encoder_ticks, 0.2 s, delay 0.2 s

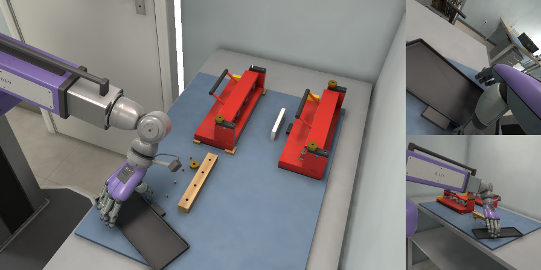R joints -8 76 79 -32 -95 120, 566 -29 35, 0 0 -100, -32 -95 0, 93, tips 15 -13 120, 21 107 117, 4 109 121, -13 110 117, -28 105 96. Torso joints 668. Base. Camera 975 -431 820, -33 64 -69, 89 46 0
1952,2917,79,1682,972,3411,93,15,-13,120,21,107,117,4,109,121,-13,110,117,-28,105,96,668,0,0,2048

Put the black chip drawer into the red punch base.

1952,2906,81,1682,982,3418,93,15,-13,121,21,107,117,4,109,121,-13,110,117,-28,105,96,668,0,0,2048
